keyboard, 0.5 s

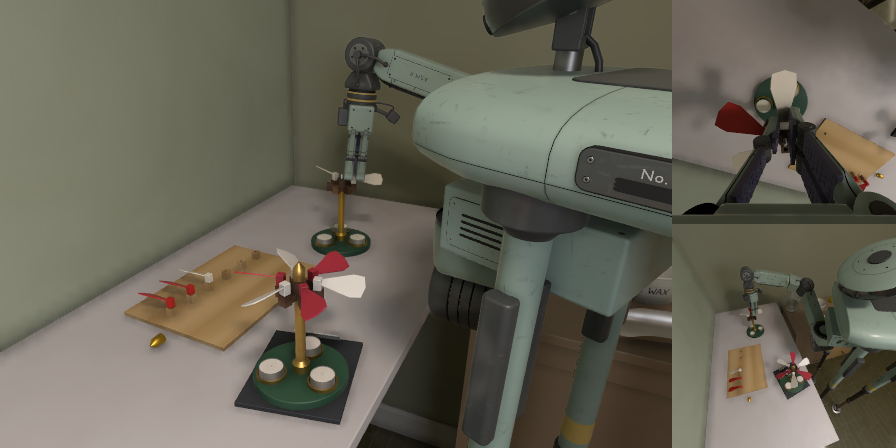R 43 326 1076, -8 100 -6, 2 -6 -100, 10. Base. Camera 1362, 0 39 92, 100 -1 0

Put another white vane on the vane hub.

> z15
